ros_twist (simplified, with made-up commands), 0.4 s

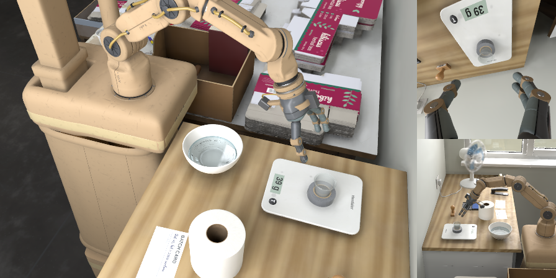R 549 -125 178, 49 -10 -87, 24 97 2, 85, tips 0 -50 122, 10 49 123, -10 49 123. Camera 525 -734 764, -23 66 -71, 95 32 -1

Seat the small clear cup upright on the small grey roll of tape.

finished: true
